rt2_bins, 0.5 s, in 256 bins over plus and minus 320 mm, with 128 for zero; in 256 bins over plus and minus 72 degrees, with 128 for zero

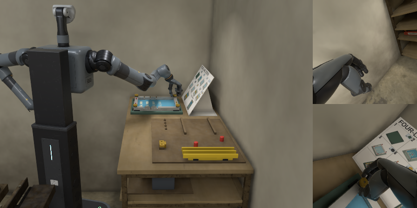R 676 -523 944, -1 0 -100, 63 -78 -1, 30, tips 16 24 123, 26 70 125, 6 70 124, -13 40 66. L 290 262 787, 1 0 -100, -100 0 -1, 30, tips 17 -24 124, 26 -70 125, 6 -70 125, -13 -41 66. Base. Camera -1522 -906 1597, 92 22 -31, 23 -97 1

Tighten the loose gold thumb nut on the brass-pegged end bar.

0 128 128 128 127 127 176 176 128 128 128 128 128 128 128 128 128 128 128 128 128 128 128 128 128 128 175 128 128 128 128 128 128 128 128 128 128 128 128 128 128 128
